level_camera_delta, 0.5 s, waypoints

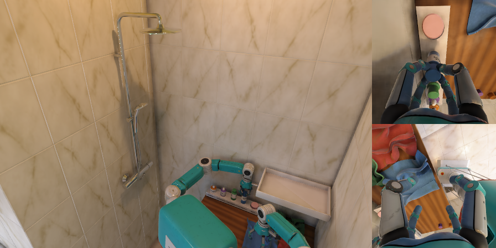R 400 1170 802, 0 100 0, -99 0 12, 81, tips 0 -47 123, 47 0 123, 0 47 123, -47 0 123. L 410 1226 1190, 2 100 1, 27 0 -96, 21, tips 0 15 122, 18 0 122, 0 -20 122, -17 0 122. Base. Camera 1357, 0 49 87, 100 0 0

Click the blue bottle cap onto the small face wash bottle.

R501500502500500500501t500499500i501500500m500501500r500500500 L500506502499500501485t500473480i462500469m500539469r539500468 B499500500
